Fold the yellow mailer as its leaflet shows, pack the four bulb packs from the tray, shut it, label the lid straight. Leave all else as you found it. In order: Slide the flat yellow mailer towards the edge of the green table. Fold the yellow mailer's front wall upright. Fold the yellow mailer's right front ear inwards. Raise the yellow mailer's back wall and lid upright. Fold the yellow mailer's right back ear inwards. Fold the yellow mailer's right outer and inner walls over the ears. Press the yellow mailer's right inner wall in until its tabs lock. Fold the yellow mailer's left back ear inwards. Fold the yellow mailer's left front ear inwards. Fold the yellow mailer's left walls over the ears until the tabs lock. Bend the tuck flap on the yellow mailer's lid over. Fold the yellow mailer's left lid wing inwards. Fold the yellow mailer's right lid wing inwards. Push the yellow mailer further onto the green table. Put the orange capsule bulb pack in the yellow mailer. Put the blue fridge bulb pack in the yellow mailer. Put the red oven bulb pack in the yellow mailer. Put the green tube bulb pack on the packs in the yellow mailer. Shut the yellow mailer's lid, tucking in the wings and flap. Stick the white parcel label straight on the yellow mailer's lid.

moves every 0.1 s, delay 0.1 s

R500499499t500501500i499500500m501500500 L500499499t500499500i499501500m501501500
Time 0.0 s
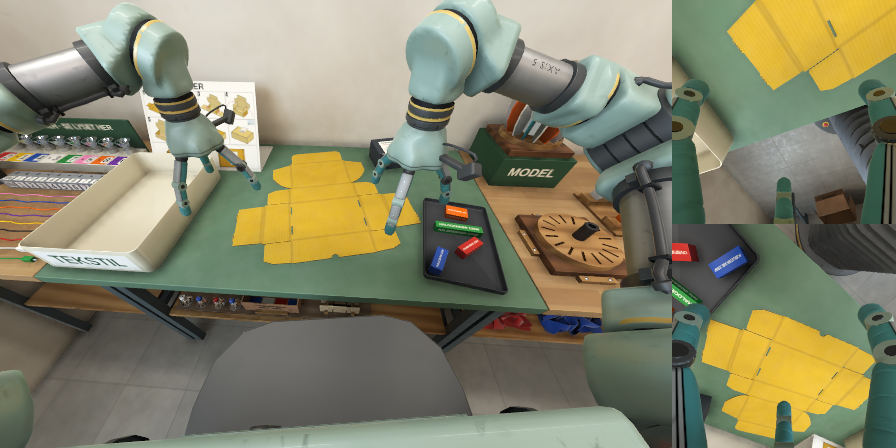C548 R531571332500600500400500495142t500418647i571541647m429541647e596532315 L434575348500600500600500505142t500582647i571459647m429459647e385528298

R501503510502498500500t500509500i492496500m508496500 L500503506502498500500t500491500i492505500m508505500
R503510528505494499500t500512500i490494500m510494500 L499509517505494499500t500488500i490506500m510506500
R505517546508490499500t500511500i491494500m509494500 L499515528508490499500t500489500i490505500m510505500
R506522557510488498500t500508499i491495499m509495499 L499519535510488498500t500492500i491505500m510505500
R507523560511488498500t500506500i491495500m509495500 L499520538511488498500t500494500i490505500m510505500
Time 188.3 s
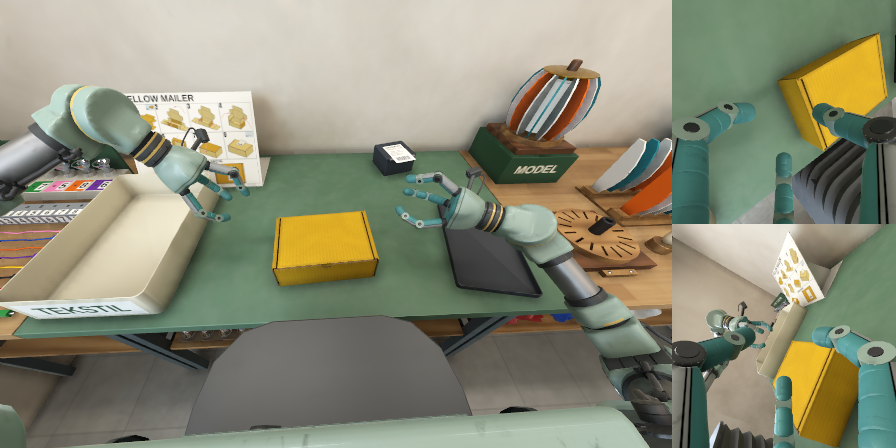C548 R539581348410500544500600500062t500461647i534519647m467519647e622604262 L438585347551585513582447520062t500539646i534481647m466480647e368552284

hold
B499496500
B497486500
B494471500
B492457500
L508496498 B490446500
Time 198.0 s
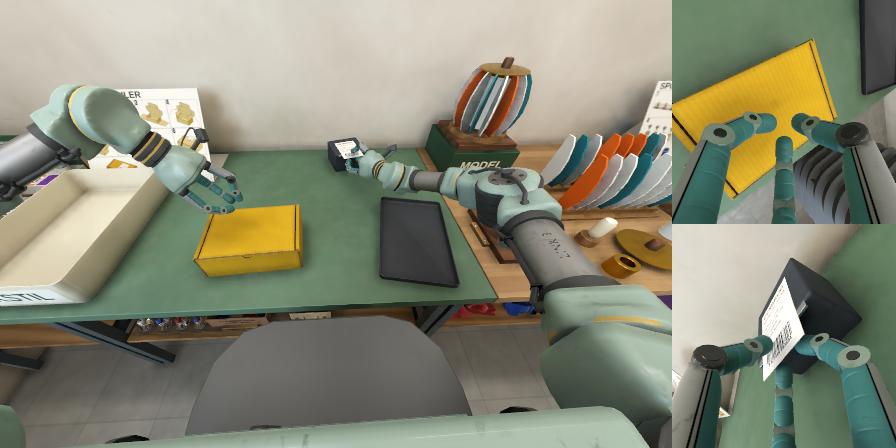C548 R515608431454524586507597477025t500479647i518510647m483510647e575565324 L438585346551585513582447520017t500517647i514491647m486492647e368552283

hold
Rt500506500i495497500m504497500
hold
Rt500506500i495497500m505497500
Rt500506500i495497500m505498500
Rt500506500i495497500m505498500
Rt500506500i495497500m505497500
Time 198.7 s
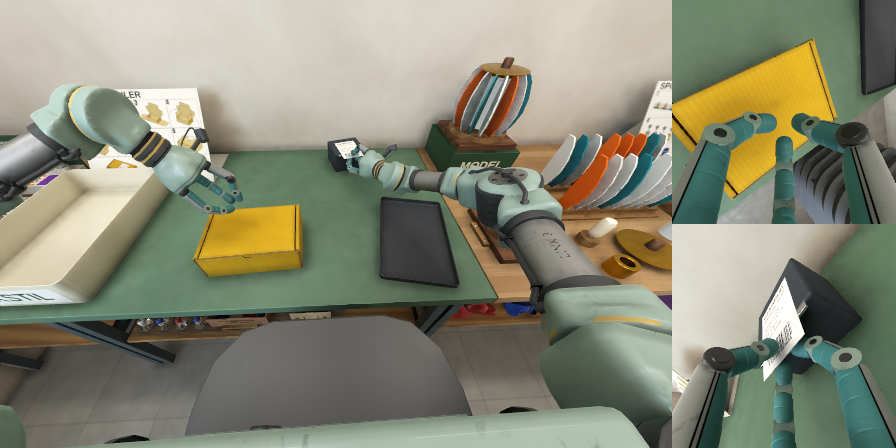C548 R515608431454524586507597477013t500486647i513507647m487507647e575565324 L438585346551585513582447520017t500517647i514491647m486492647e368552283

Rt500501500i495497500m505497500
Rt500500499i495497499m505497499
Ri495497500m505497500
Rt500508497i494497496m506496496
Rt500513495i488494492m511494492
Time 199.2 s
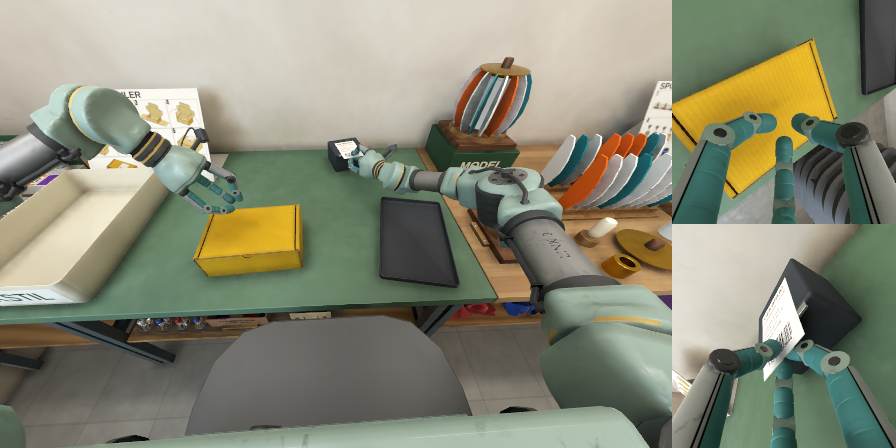C548 R515608431454524586507597477002t500488647i507503648m493504648e575565324 L438585346551585513582447520017t500517647i514491647m486492647e368552283

Rt500516492i484492488m516491488
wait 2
R501496494 L500499499
R503492489
R505486483 L499499500
R507481477 L499499499
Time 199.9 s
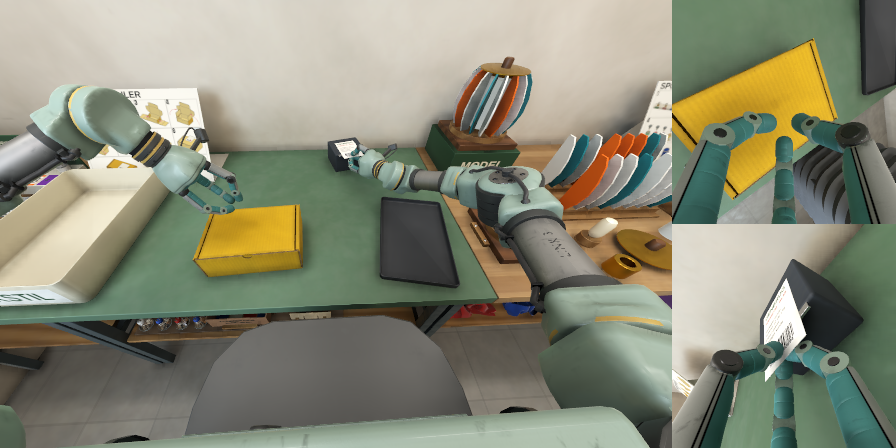C548 R515607431454524586507597477000t500491647i506503646m494503646e575564324 L438585346551585513582447521017t500517647i514491647m486492647e368552283

R510474474i486492490 L498499499
R508472472
R505472469 L498500501
R500474466500501500500 L498500501
R489477460500502500500 L498500501
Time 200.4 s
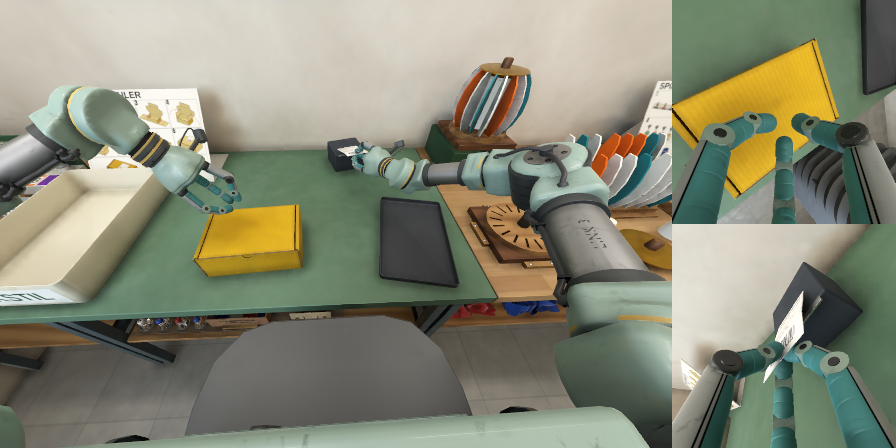C548 R518599422454523586507597477000t500491647i505503646m494503646e584551322 L437585347551585513582447520017t500517647i514491647m486492647e368552283

R478480454500503500500e503475497 L498500500
R467483448500503500500e495479500 L498500500
R460486444499503500500e488485503 L498500500
R455487443500504500500 L498500500
R453487442500504500500 L498500500
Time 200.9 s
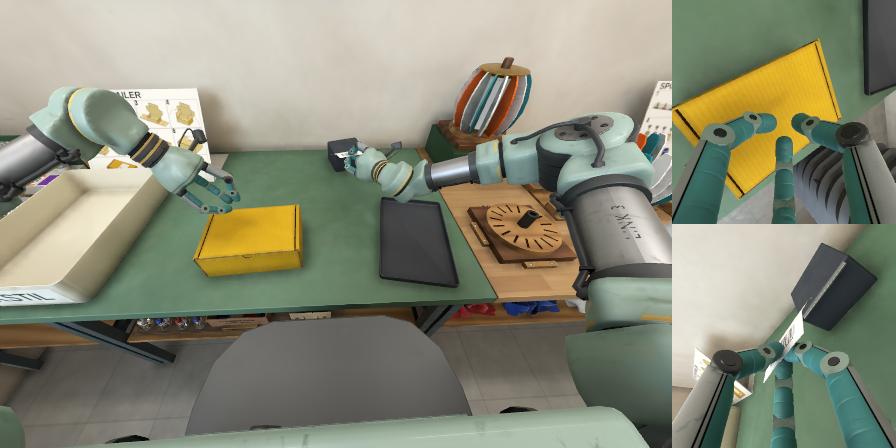C548 R511592406457523587506597477000t500491646i505503646m494503646e586541321 L436585347551585513582447521017t500517647i514491647m486492647e368552283

R453488442500504499500 L498499500
R453488442500504499500 L498499500
R453490442500504499500e457503512 L498499500
R453492441500504500500e453508512
R453494441500504500500e448513511 L499500500
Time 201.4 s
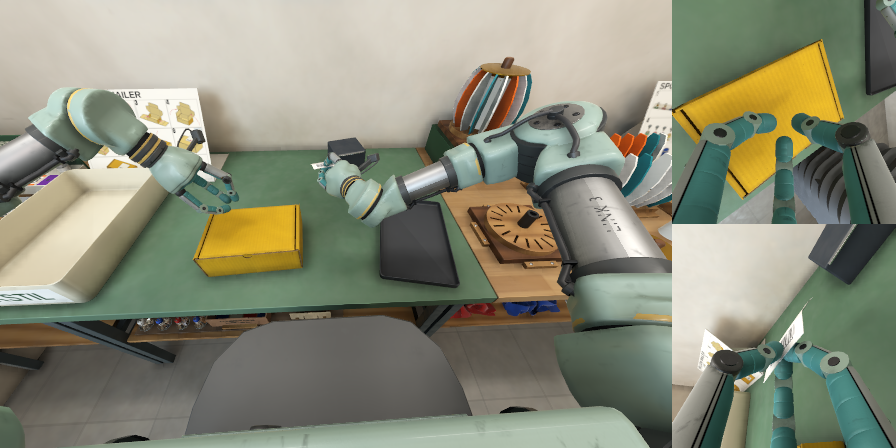C548 R491588382462524589506597476000t500491646i505503646m494503646e574539325 L435586348551585513582447520017t500517647i514491647m486492647e368552283

R453497441500504500500e444522509 L499500500
R453500441501505500500e439529507 L499500500
R453500441501505500500e435532503 L498499500500501500500
R453500441501505500500 L499499500
R453500442501504500500 L499499500
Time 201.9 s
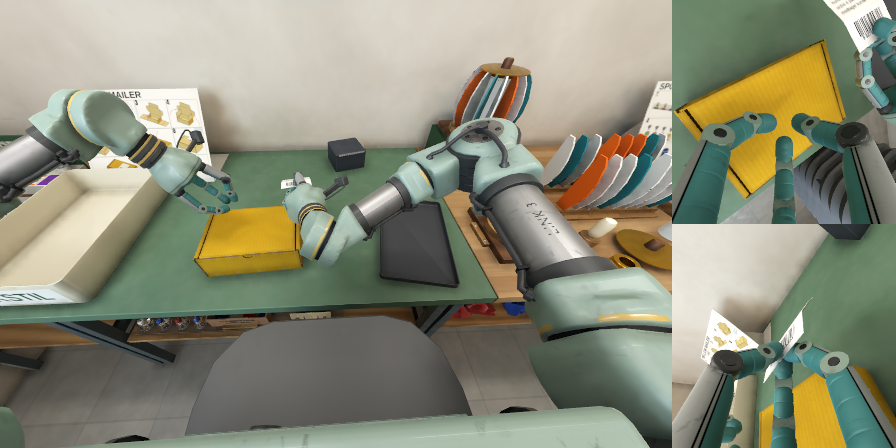C548 R472587360467525591504597476000t500491646i505503646m494503646e553547328 L434586348551585513582447520017t500517647i514491647m486492647e368552282

R453501442501504500500 L499500500
R456502444501504500500 L499500500
R465507455 L499500500
R477512468e465534484 L499500500
R489511483 L499499500
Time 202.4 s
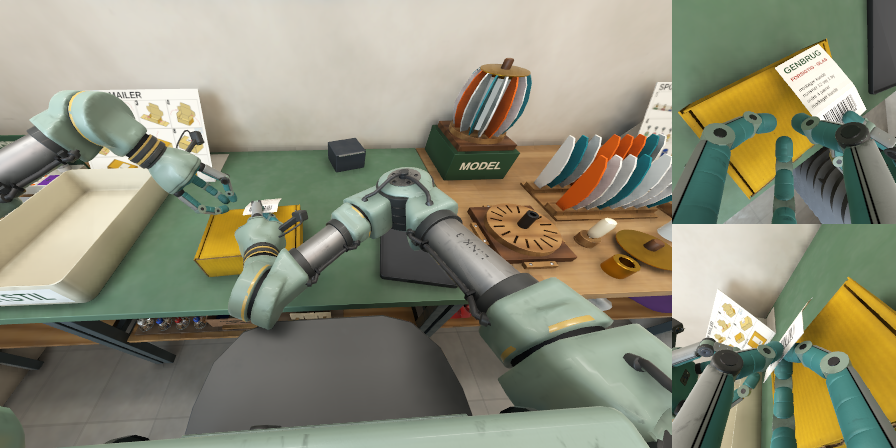C548 R454589339472525593503597475000t500491646i505503646m494503646e527567324 L434587349552585512582447520017t500517647i514491647m486492647e368553283

hold
hold
R501499498
hold
hold
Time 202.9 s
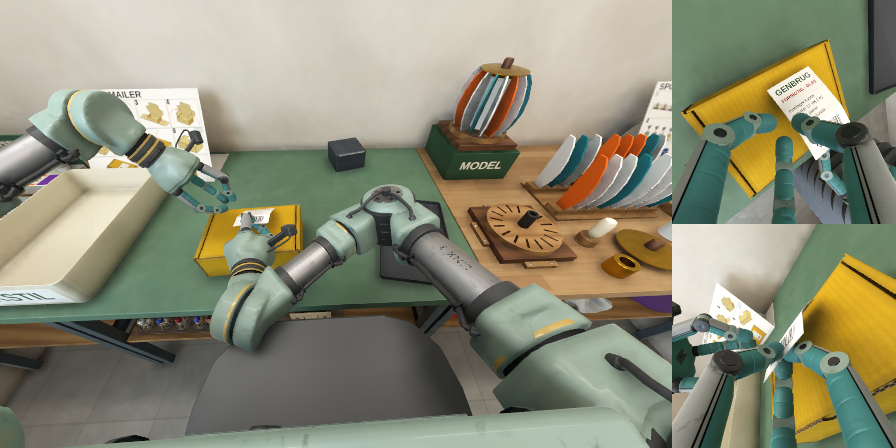C548 R451592335473524593503597476000t500491646i505503646m494503646e523571321 L433587349552585512582447520017t500517647i514491647m486492647e368552283

hold
hold
R502499499 L502498499
R503499499
hold
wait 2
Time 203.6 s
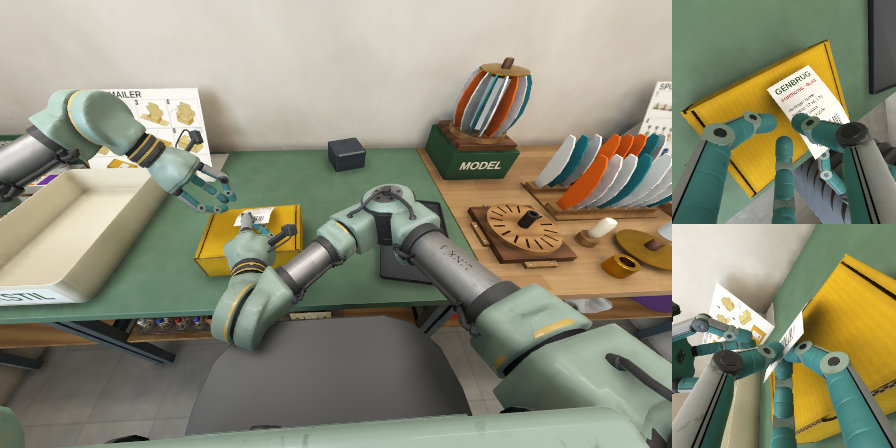C548 R451592335473524593503597476000t500491646i505503646m494503646e523571321 L433587349552585512582447520017t500517647i514491647m486492647e368552283

hold
R501504498500501500500 L514503499
R502509498499502500500 L526508500
R502513497497502500500 L538512501
R503514496495502500500 L541513502
R502513495493501500500 L539513502
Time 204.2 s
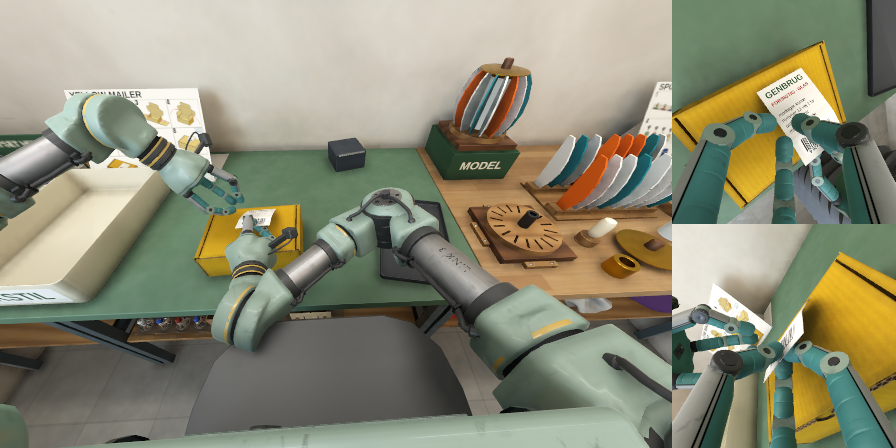C548 R452595335474525593503597475000t500491646i505503646m494503646e523573321 L439589350552585512582447520017t500517647i514491647m486492647e370554285

R502512493491501499500 L534514501
R502511493489500499500 L524515500
R502510493488500499500 L514516499
R502506495 L507516499
R501503496 L503515499
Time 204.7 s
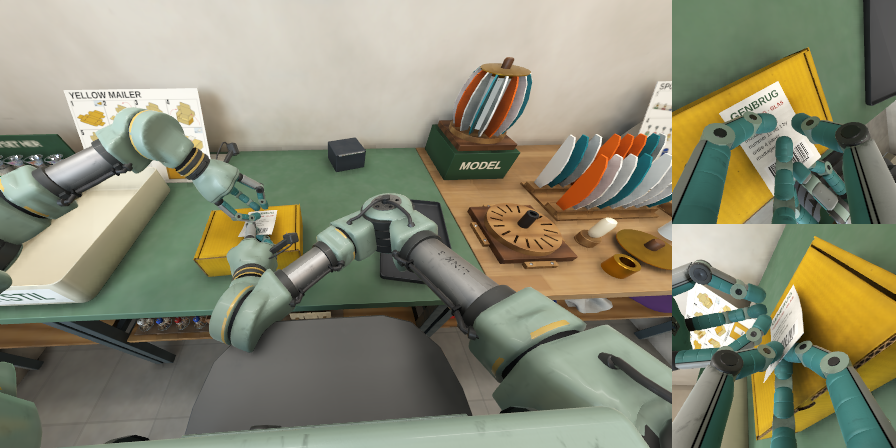C548 R452600333475536590503593464000t500491646i505503646m494503646e523575320 L450595350552585512582447520017t500517647i514491647m486492647e374558291

R501500497498500500500 L502514499
L501513499
L501511499
L501510498
Lm499499500
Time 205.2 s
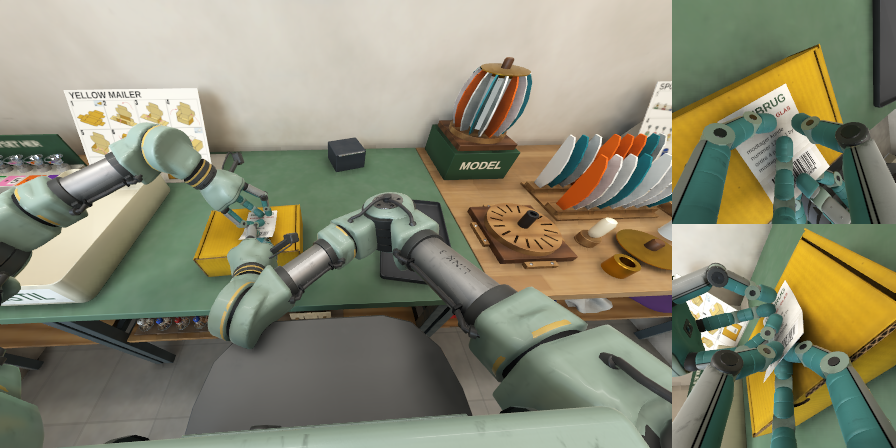C548 R452602333475540588503591459000t500491646i505503646m494503646e523575320 L451601350552585512582447520017t500517647i514491647m486493646e375561291

Lm499497501
L501503499
Lm498495502
Li502497501
Lm498494502
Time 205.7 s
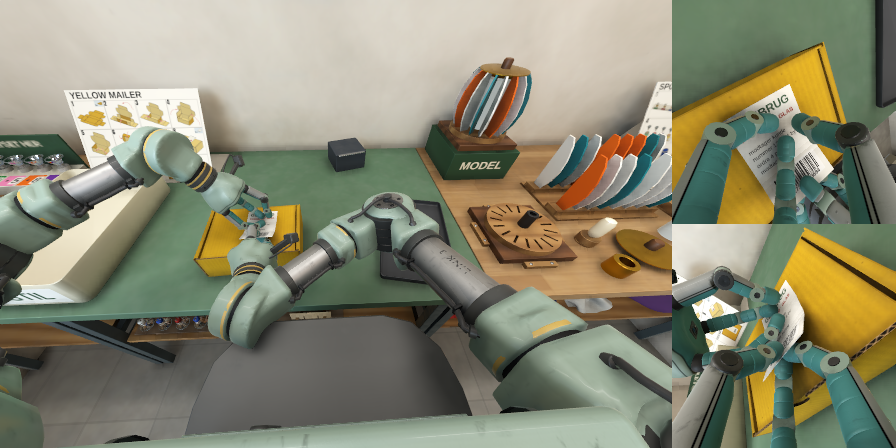C548 R452602333475540588503591459000t500491646i505503646m494503646e523575321 L451602350552585513582447520015t500517647i514494646m486495645e375561291

Rt500507496i493496495m508496495 L502504499i502496502m498493503
R501497499t500501500i500499500m501500500 L502506499i502495502
Rt500498500i501501500m499501500 L501508499i503495502m497492503
R502496499t500497500i502501500m498501500 L502510499m497491503
R502496499t500496499i503501499m497501499 L502511499i503494503
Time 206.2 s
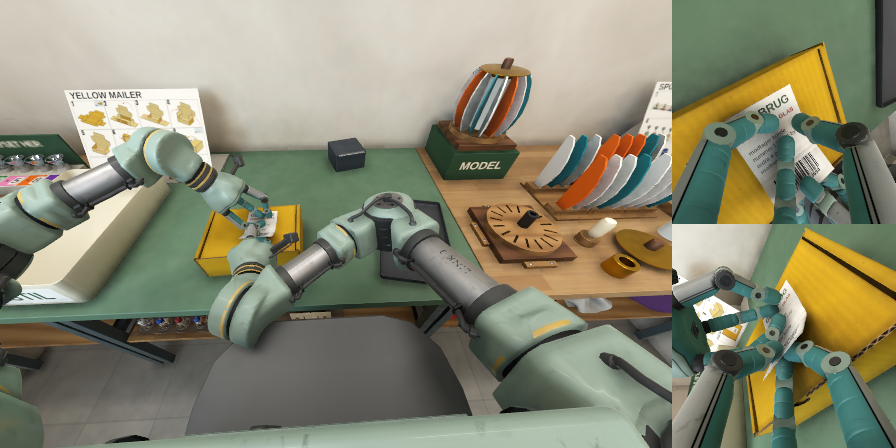C548 R452601333475540588503591459000t500490647i506504646m493504647e523575321 L451602351552585513582447520015t500517647i514494645m486495646e375561291

Rt500494500i507503500m494503500 Li503493503m497489503
R502497498i509503500m493503500 L502510499i504492504m496488504
Ri510503500m493503500 Li504491504m496487504
Ri511502501m494502500 Li505490504m496486504
Ri511501501 Li505489504m496485504
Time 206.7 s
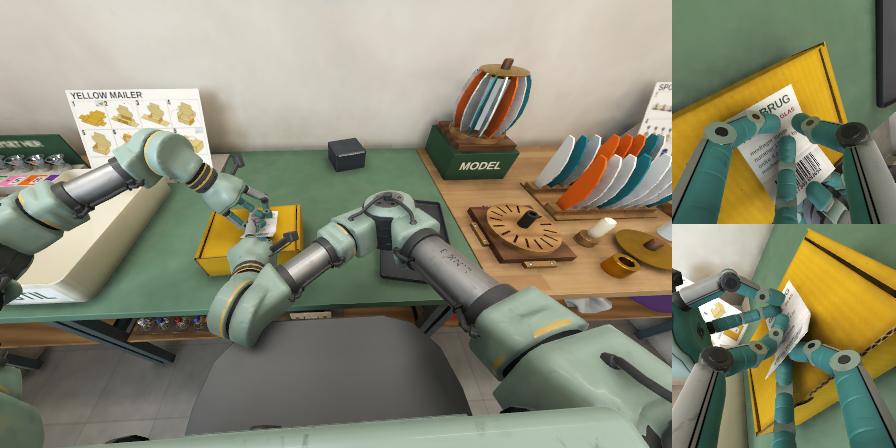C548 R452601333475540588503591460014t500484647i510509645m486508646e524574321 L451602351552584513582446519015t500517647i513495645m486496645e375562291

Ri511500502m500500501 Li505489505
Li506488505m496484505
Ri503499502m502499500 Li506488505m496483505
R501499500i496499501 Li507488505m496483505
R501499496i495499500 Li507488505m496483505
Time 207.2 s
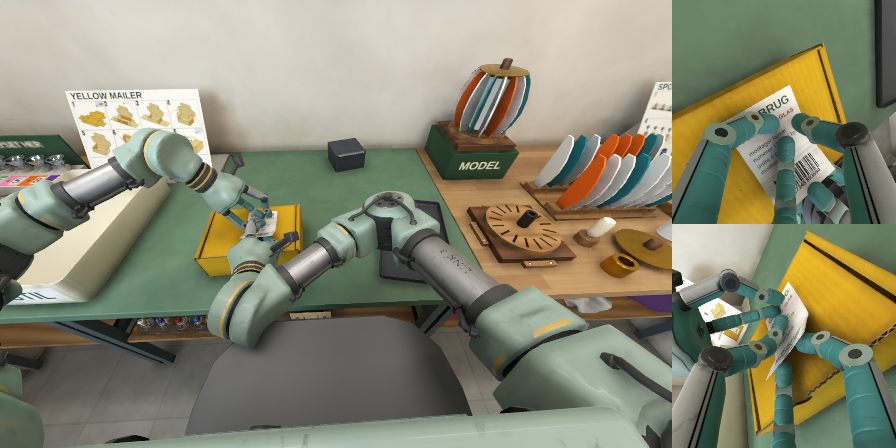C548 R452600333475540588503591460022t500483647i520509647m484509647e523575322 L451602351552584514582446519015t500517647i513493645m486494645e374562291

R502499489m501500500e495500498 Li507487505m495482505
R503499482e490494498 Li508487505
R503498477i499500500e483482498 Lm495481504
R502498475e477463500 Li508487505
R502498475e471448498 Li509487505m494481504
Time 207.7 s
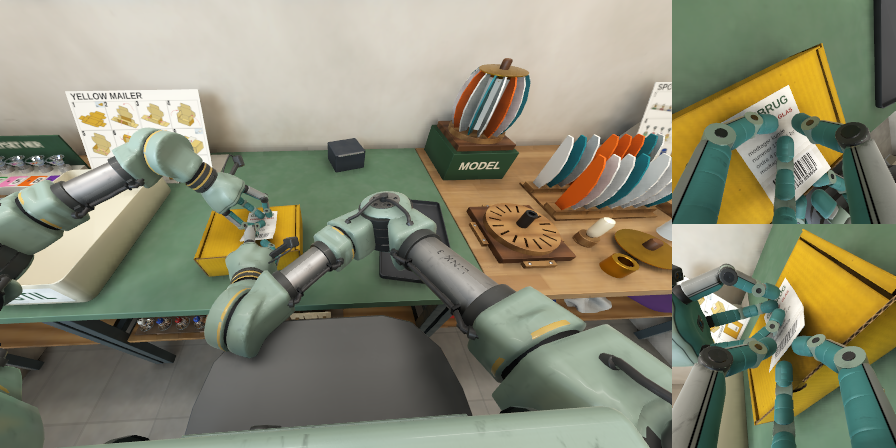C548 R452601329475540588503591459019t500483647i516508647m485509647e521574321 L451602351552584513582446519016t500517647i513493646m486494646e374562291

R510494480e475437498 Li509486505m494480504
R522487488e486429499 Le502506501
R535481498e503431502 L501509499i510486505m494479504
R542477508500500500500e518435505 L501503499
R545477520501499499500e539451512 L501497498
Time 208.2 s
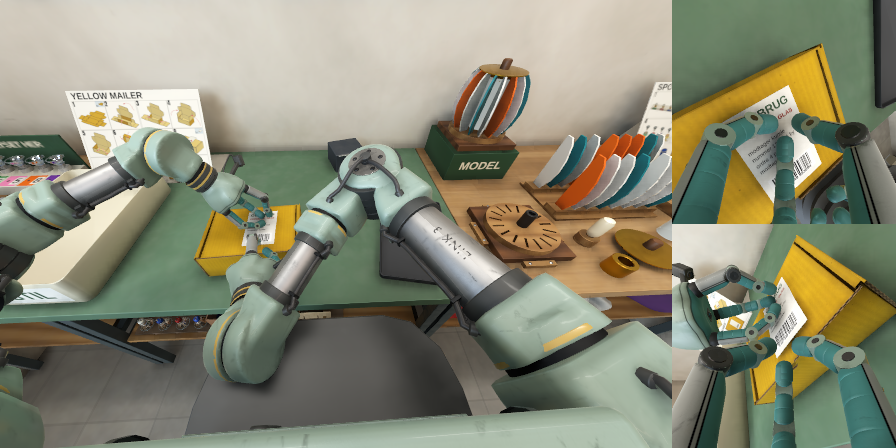C548 R457598322475540588503592460018t500483647i515509647m485509647e513549321 L451602351552584513582446519016t500517647i513492646m486493646e374562291

R546478533502498499500e565482521 L500491498i511486505m493480504
R546479543503497499500e588510526 L500489494i510488505
R547480551503497499500e602525523 L501490486i508492503m494485503
R549480556504496499500e605518513 L503493477i504495502m494493503
R549481558505496499500e601503503 L504495471i500499500m496499502
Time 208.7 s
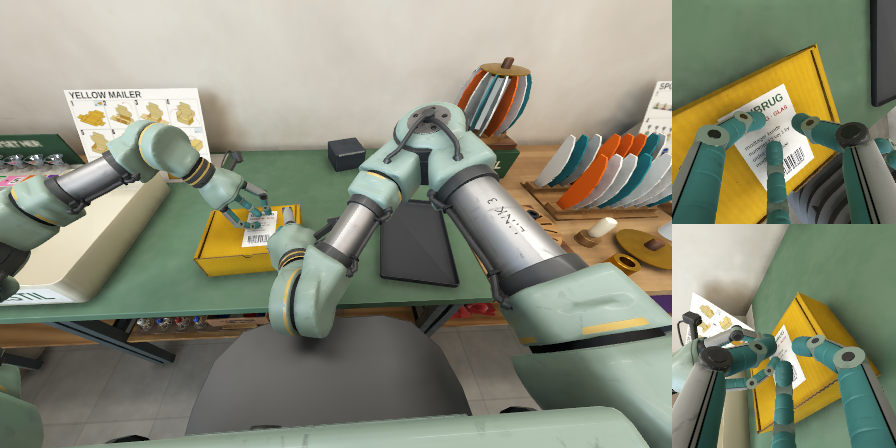C548 R474589334473538588505592462018t500483647i515509647m485509647e537541327 L451599349552585513582447520033t500517647i522481651m484477649e374560290

R549481558505495498500e594487493 L503500472i494508497m498504501
R547480558506495498500e586479486 L503505479i492511496m504509498
R547480558505495498500 L501511488i493510496m505513496
R547481559505495499500 L501514494m504513497
R541484549504496499500 L501513498m502509498
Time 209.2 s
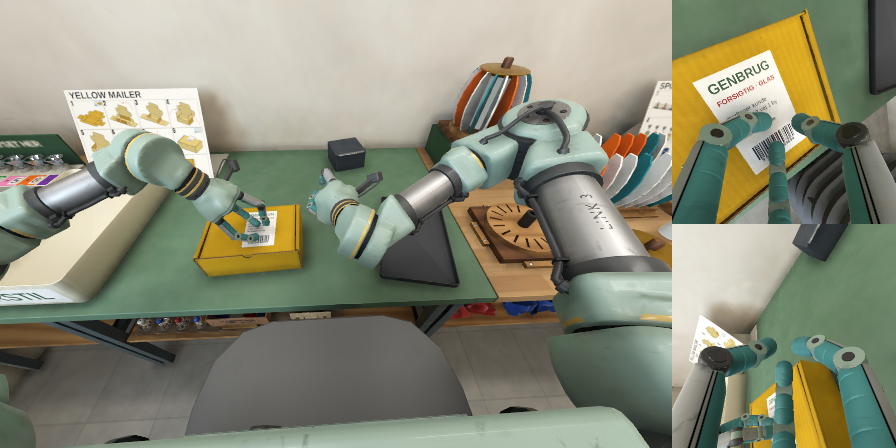C548 R493582357469534589509594467018t500483647i515509647m485509647e573537325 L452599341552585513582447520025t500517647i516489648m483483649e370561286

R527489531
R513494514 L501502499
L501494499i501498501
L501486499
L501480499m499498501
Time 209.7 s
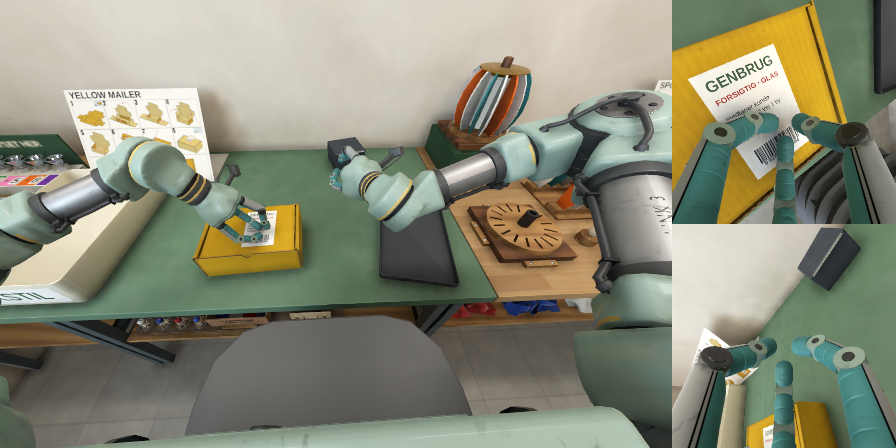C548 R503578370466531589511595471018t500483647i515509647m485509647e588534319 L451602340552585513582447520016t500517647i514493646m486493646e370562286

R501499498 L501479499m500499500
hold
hold
hold
hold
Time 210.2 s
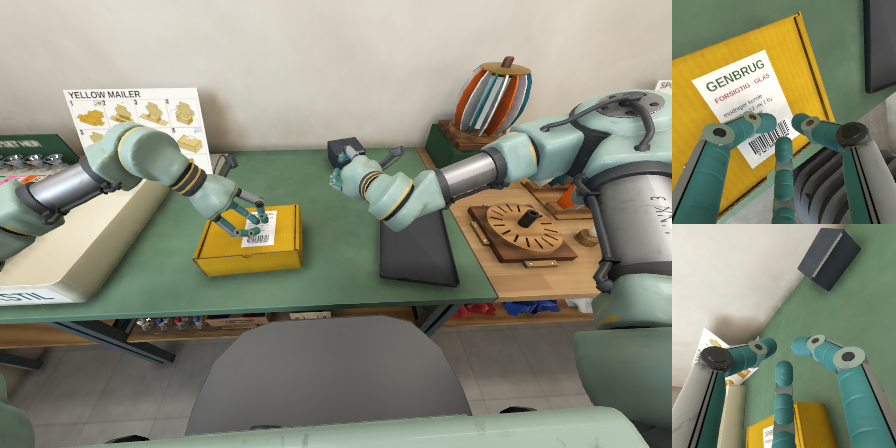C548 R503578370466531589511595471018t500483647i515509647m485509647e588534319 L452596340552585512582447520018t500517647i515491647m486491647e370559286

hold
hold
R500499499
R499499499
hold
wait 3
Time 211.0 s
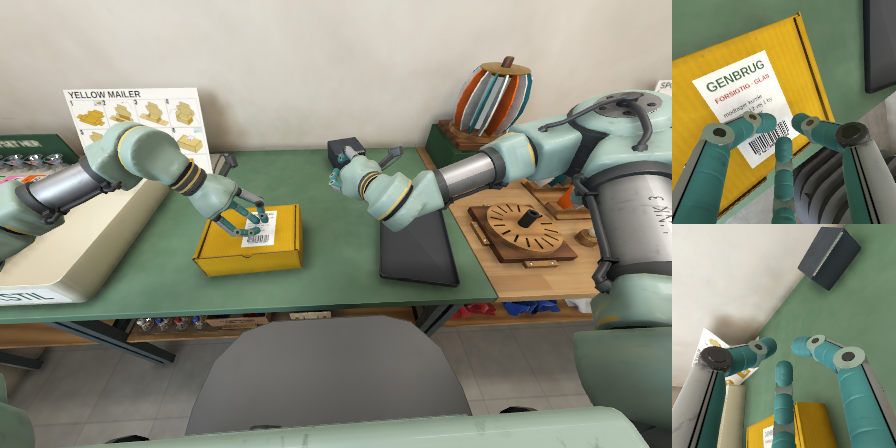C548 R502578370467531589511595471018t500483647i515509647m485509647e587534319 L452596340552585512582447520018t500517647i515491647m486491647e370559286

Rt500492500i506504500m493504500 L495484498t500508500i507496500m493496500
Rt500483500i514508500m486508500 L488470497t500516500i514492500m485492500
Rt500477500i520512500m480512500 L478460495t500523500i520488500m479488500
Rt500481500i517510500m483510500 L468460492t500519500i517490500m483490500
L457467488
L446474485
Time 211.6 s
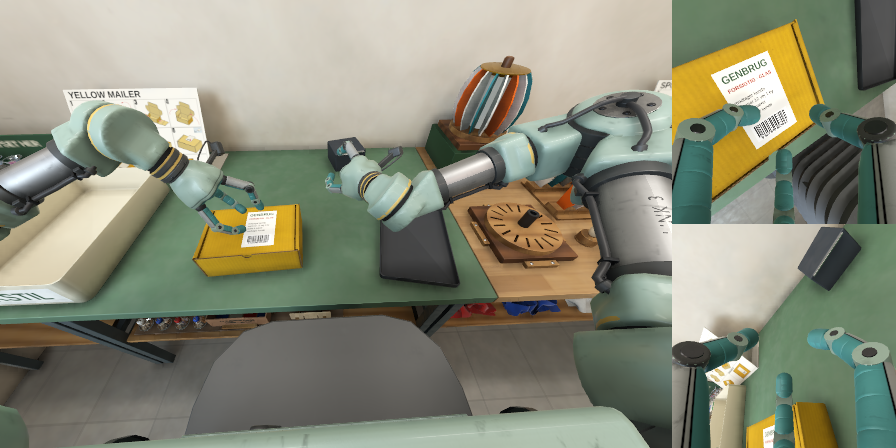C548 R502578370466531589511595471059t500461647i532519647m468519647e587534319 L446587339552585513582447520060t500539647i532481647m468481647e368554283

L439480482m498499500
L435482481
R501499499 L433483480
L433483480
L433484480
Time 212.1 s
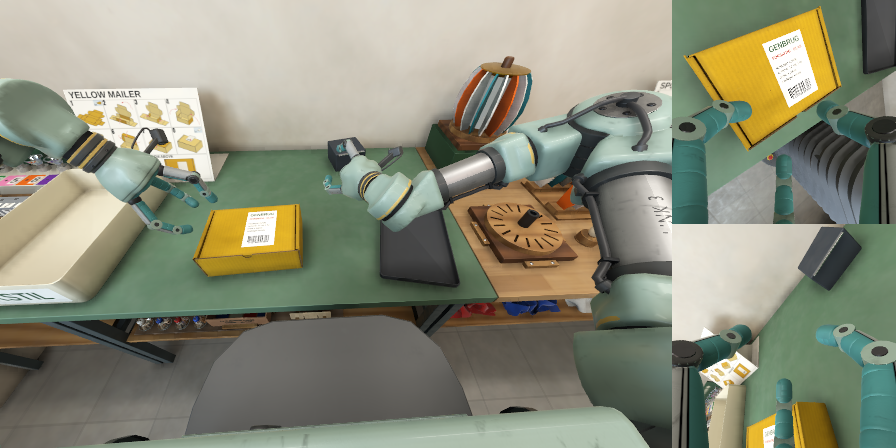C548 R502578370466531589511595471070t500457647i537521647m463522647e588534319 L423578333552585513582447520070t500543647i537478647m463479647e359550268

L437485481
L454489486
hold
L491497496
L499498499
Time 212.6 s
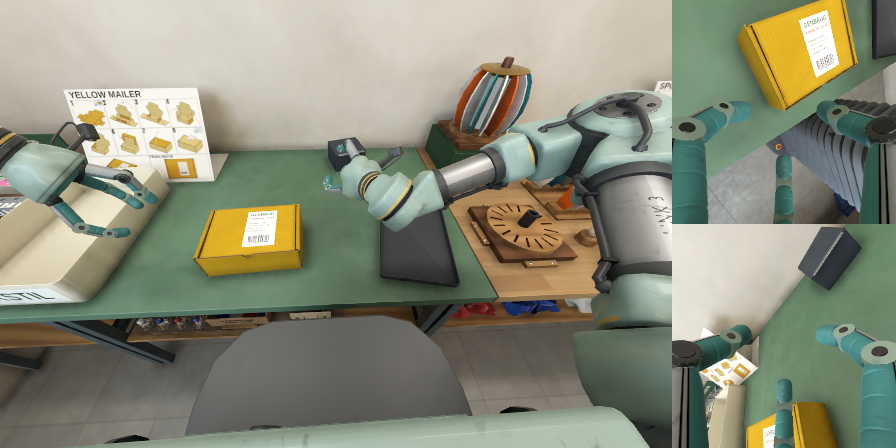C548 R503578370467531589511595471070t500457647i537521647m463522647e588534320 L401574328552584513582446520070t500543647i537478647m463479647e355548256

hold
hold
hold
hold
hold
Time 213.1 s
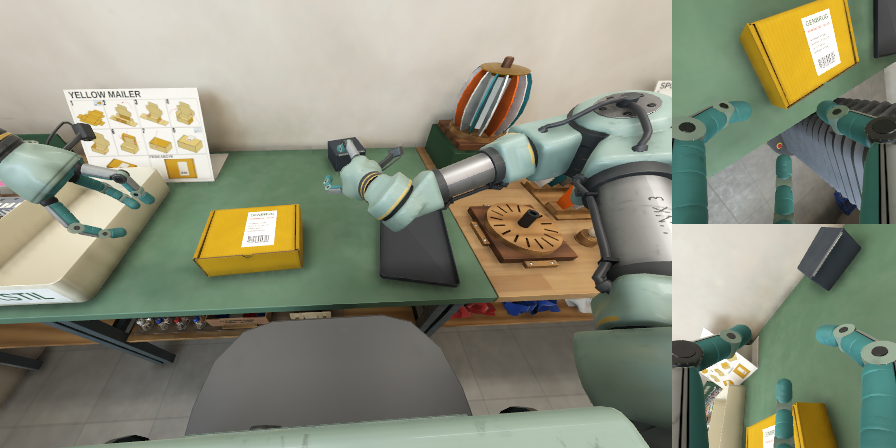C548 R503578370467531589511595471070t500457647i537521647m463522647e588534319 L400574327552585512582447520070t500543647i537478647m463479647e355548255

hold
hold
hold
hold
hold
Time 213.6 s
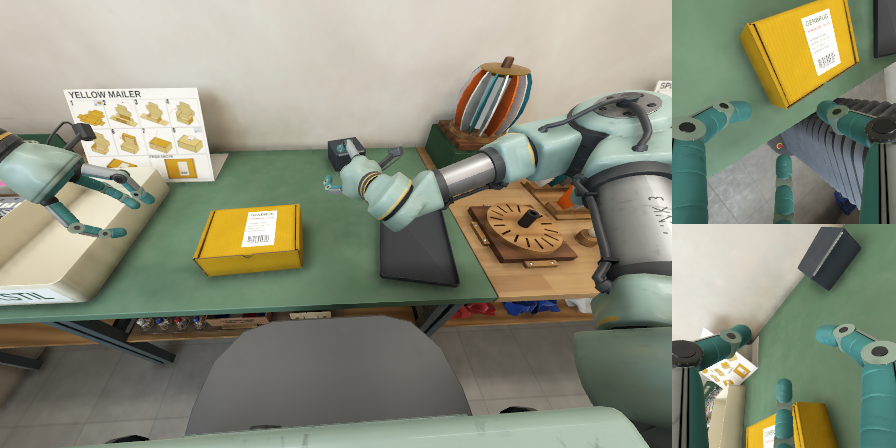C548 R503578370467531589511595471070t500457647i537521647m463522647e588534319 L400574327552585512582447520070t500543647i537478647m463479647e355548256

done
